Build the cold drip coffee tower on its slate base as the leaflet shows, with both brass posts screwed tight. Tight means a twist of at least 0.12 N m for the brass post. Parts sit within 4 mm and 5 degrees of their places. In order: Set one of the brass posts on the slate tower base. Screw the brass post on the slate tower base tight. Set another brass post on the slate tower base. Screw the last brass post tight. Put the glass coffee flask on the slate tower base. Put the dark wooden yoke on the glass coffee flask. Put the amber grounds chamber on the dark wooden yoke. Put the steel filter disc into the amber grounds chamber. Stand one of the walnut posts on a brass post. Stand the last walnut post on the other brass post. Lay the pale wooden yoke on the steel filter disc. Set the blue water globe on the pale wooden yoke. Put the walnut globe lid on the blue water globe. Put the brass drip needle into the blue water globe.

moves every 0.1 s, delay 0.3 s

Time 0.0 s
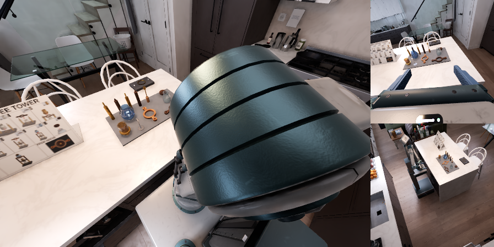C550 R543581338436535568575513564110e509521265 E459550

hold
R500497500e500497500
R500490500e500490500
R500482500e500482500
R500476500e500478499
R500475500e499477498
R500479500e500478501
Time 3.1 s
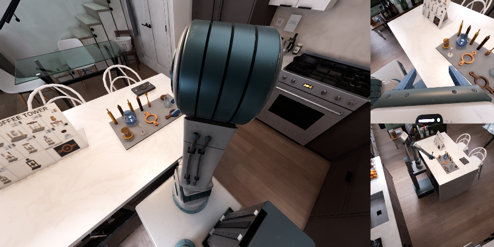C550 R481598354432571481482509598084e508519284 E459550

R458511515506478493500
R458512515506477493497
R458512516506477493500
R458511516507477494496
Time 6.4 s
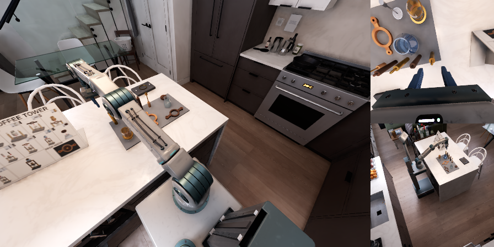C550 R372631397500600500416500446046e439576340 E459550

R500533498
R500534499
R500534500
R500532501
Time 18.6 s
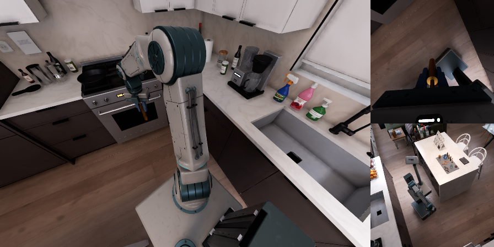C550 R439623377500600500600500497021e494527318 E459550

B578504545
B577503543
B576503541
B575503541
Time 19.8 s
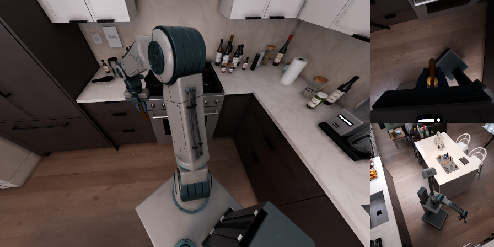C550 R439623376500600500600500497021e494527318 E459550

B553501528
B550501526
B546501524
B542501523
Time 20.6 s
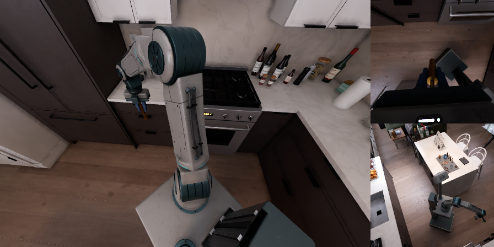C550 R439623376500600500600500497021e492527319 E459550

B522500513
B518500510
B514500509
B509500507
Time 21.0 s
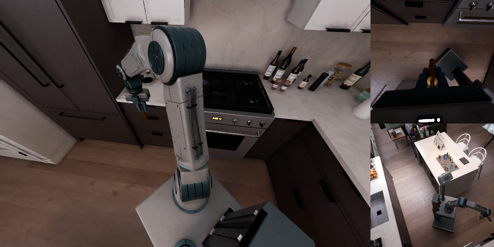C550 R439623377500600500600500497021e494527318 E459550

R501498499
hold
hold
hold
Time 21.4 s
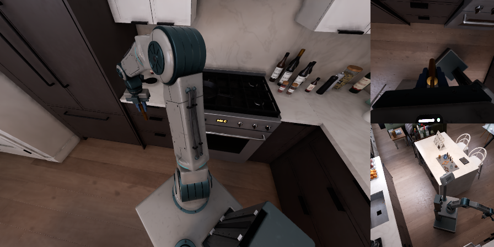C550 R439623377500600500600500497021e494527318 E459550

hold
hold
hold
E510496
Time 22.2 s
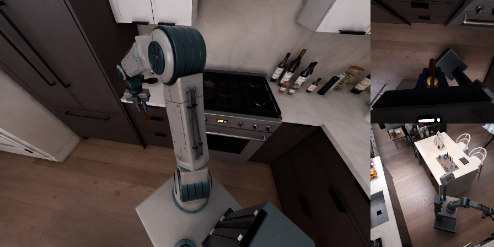C550 R440623377500600500600500496021e495527318 E460550

R501499500 E552482
hold
hold
hold
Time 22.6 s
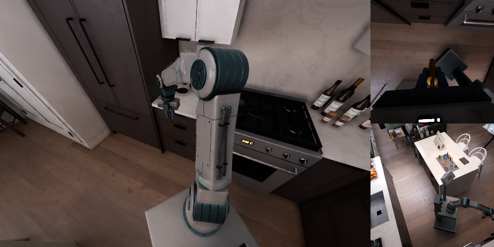C544 R483625386500600500595500468021e519529314 E476544

hold
hold
hold
R499498500
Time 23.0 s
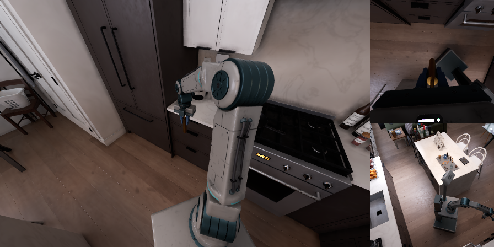C542 R498626386500600500591500460021e527529311 E481542

B502500502
B504500508
B508500515
B511500521
B514500526
B517500532
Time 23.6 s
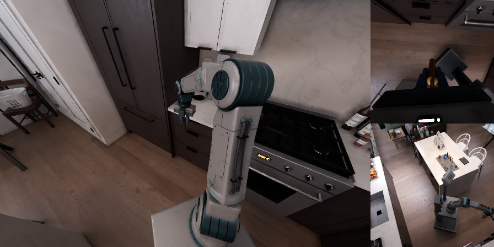C542 R497625386500600500591500460021e527529311 E481542

R499499499 B520501538
B522501543
B525501547
B528501550
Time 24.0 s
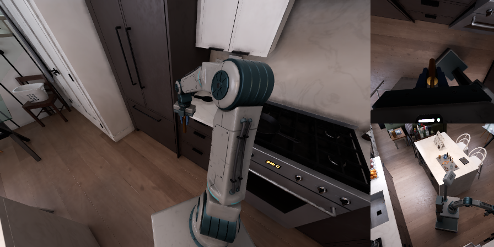C542 R497625386500600500591500460021e527529311 E481542

B531502556
B533502561
B535502565
B536502568
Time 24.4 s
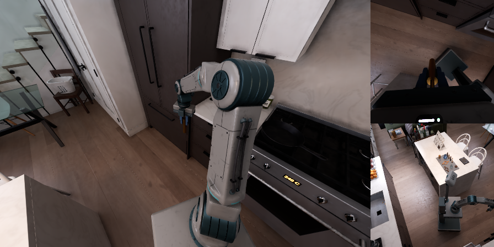C542 R497625386500600500591500460021e526529312 E481542

R500499500 B538503573
B541503577
B543503579
B544503581
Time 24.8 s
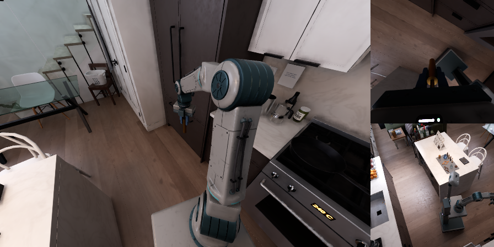C542 R497626386500600500591500460021e528529310 E481542

B544504584
R499498499 B545504586
B546504587
B548504587
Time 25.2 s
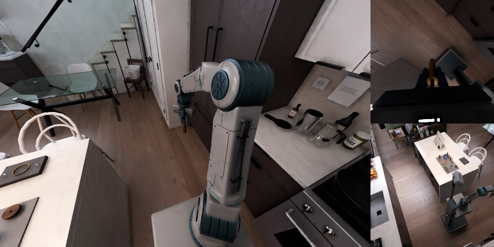C542 R497626386500600500591500460021e529529309 E481542

B548504589
B548505589
B548505589
B548505588
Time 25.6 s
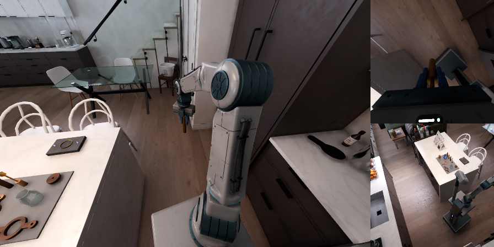C542 R497625386500600500591500460021e526529311 E481542

B547504586
B546504585
B545504584
B545504584
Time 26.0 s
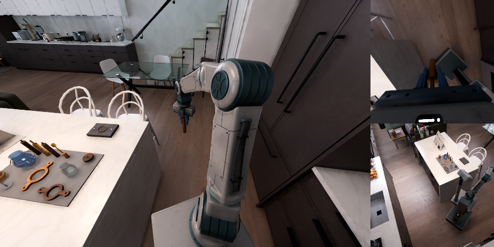C542 R497625386500600500591500460021e526529311 E481542

B544504581
B542504578
B540504575
B538504572
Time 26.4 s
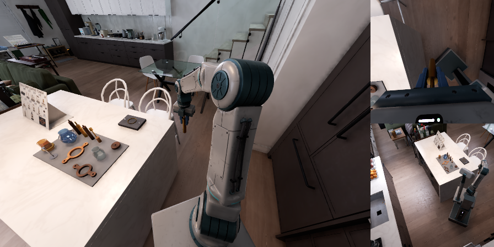C542 R497625386500600500591500460021e529529309 E481542

B537504567
B535503562
B533503556
R501499500 B530503552
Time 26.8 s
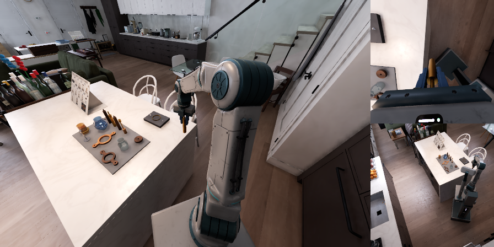C542 R497626386500600500591500460021e528529310 E481542

B527502548
B525502541
B522502536
B520502532
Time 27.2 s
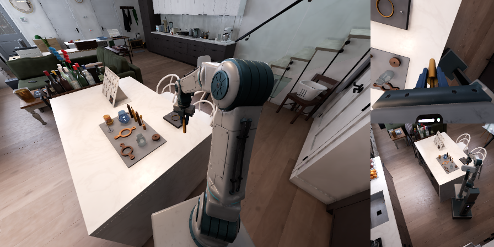C542 R497626386500600500591500460021e526529311 E481542

B516501526
R501498499 B514501522
B510501517
B508501513
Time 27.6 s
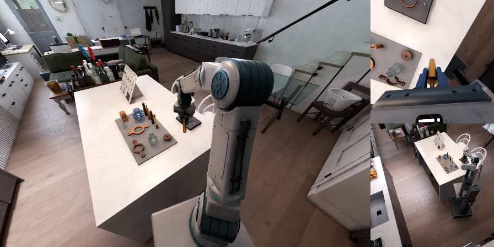C542 R497626386500600500591500460021e527529311 E481542

R501499500 B504501508
hold
hold
hold
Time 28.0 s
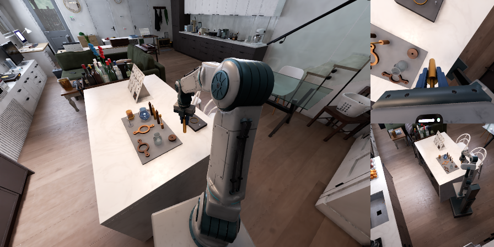C542 R497625386500600500591500460021e527529311 E481542

hold
hold
hold
hold
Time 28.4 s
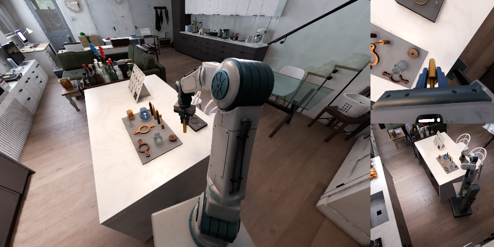C542 R497626386500600500591500460021e527529312 E481542

hold
hold
B500500500
B503500506
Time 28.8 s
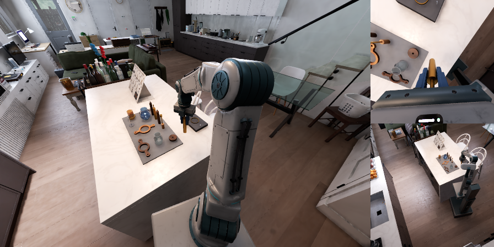C542 R497626386500600500591500460021e527529312 E481542

B510500520
R499499500 B520501538
B528501550
R497499501 B532501554
B532501553
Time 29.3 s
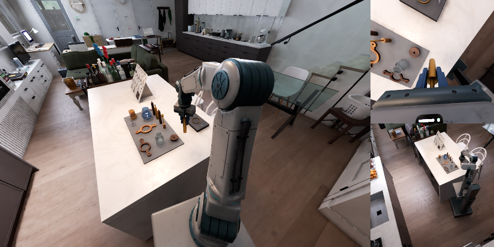C542 R497625387500600500591500460021e526529312 E481542

B528501548
R500499499 B520500534
B509500515
R504498499
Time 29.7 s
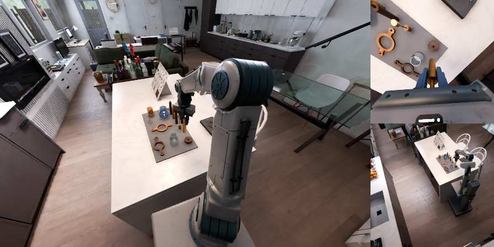C542 R497626386500600500591500460021e525529313 E481542

hold
hold
hold
hold
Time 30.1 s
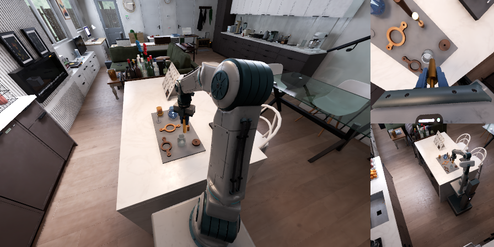C542 R497626386500600500591500460021e527529312 E481542

R500499499
hold
hold
hold
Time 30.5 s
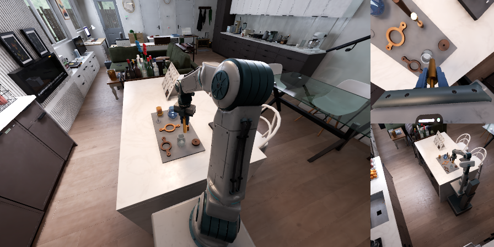C542 R498626387500600500591500460021e527529312 E481542

hold
R511501508
R522503518500499500500
R534505527
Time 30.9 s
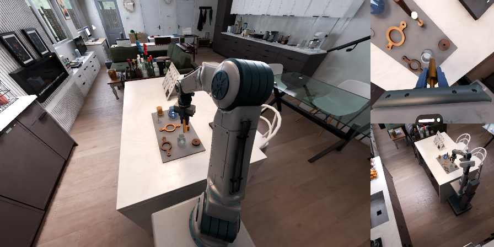C542 R497626386500600500591500460021e527529312 E481542

R539506532500499500500
R541507533500498500500
R542507533
R542507533500498500500
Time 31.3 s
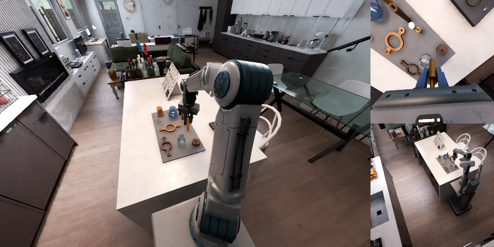C542 R505627393500600500592500461021e530532316 E481542

R542506534
R541506534501498499500
R541507533
R541507533500499500500
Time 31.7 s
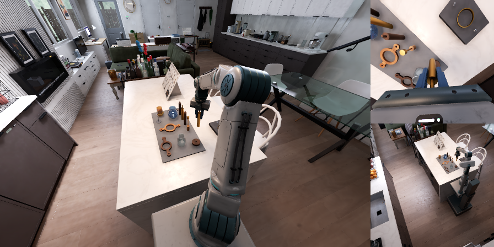C542 R523631407500600499593500463021e537538326 E481542

R541506533500499500500
R541506534500498500500
R540507533501498500500
R539509532501498500500
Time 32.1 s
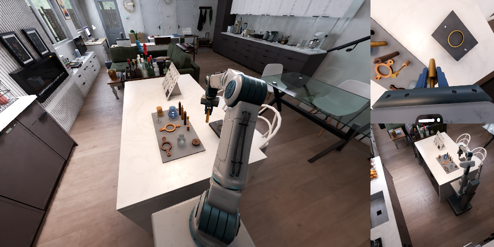C542 R540634421500600500594500465021e544548337 E481542

R536511529
R526512521500499499500
R515512513
R505508506
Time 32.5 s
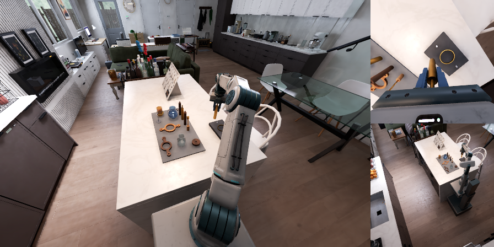C542 R555637433499600500594500467021e551563348 E481542

R501505502
hold
hold
hold
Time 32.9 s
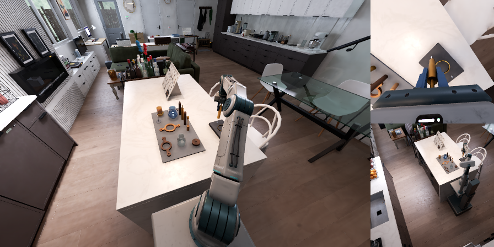C542 R565643441500600500595500468021e552575354 E481542

R500499499
hold
hold
hold
hold
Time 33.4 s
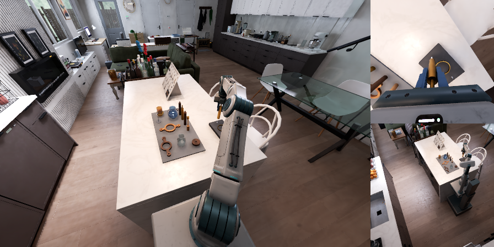C542 R565644441500600500595500468021e552575354 E481542

R499506500
R499513500500500501500
R499518501
R500516501
R500513500
R500509499
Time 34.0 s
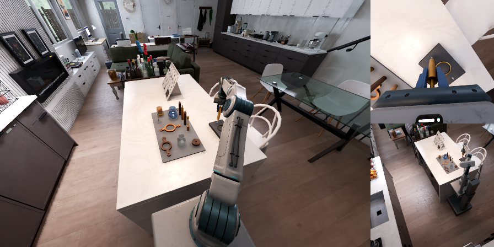C542 R565646441500600500595500468021e553576355 E481542

R500507499
R500506500
hold
hold
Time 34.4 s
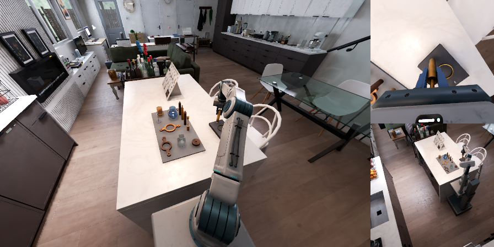C542 R565653441499600500595501468021e554578355 E481542

R499500499
hold
R499500499500503499500
R499500499500522499500
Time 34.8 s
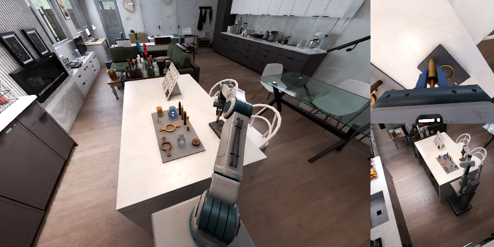C542 R565654441499600500595501468021e554579355 E481542

R499500499500543499500
R499500499500554499500
R499500499500556499500
R499500500500557499500
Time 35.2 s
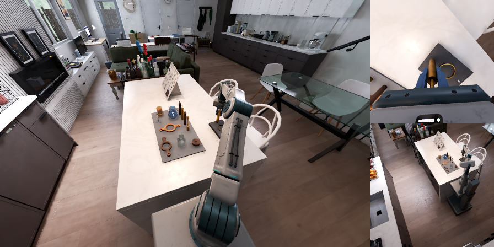C542 R565654441499600500586501449021e553579356 E481542

R499499500500557499500
R499499500501556499500
R499499500500556499500
R499499500500556499500
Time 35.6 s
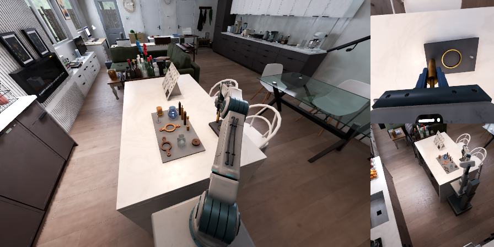C542 R565655441499600500523500403021e550578357 E481542

R499499500500556499500
R499499500500556499500
R499499501500556499500
R499499501500556499500
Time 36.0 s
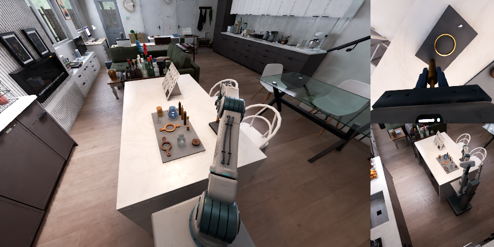C542 R565655441499600500455499411021e547577357 E481542

R499498501500556499500
R499498501500556499500
R499498501500556499500
R499498501500556499500
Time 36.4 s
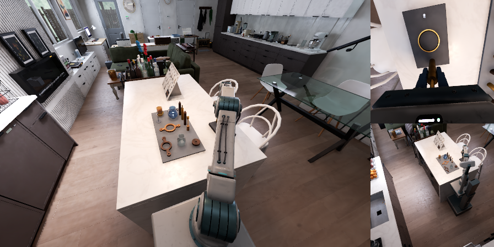C542 R565655441499600499404499471021e543577358 E481542

R499498501500556499500
R499498501500556499500
R499498501500556499500
R499498501500556499500
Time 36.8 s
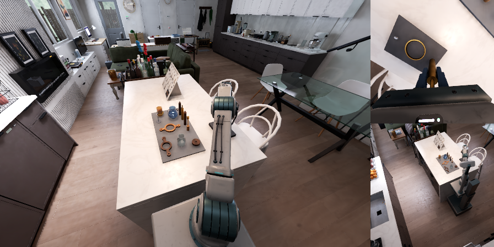C542 R565655441499600499418499557021e540577359 E481542

R499498501500556499500
R499497501500556499500
R499497501500555499500
R499497501500547499500
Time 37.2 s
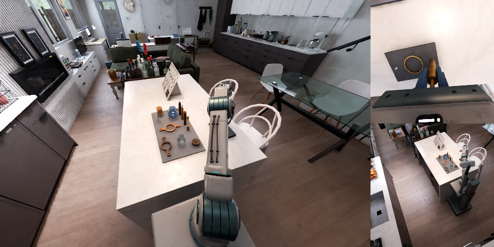C542 R565655441499600499485500599021e536578360 E481542

R499497501500538499500
R499497500500525500500
R499498500500514500514
hold
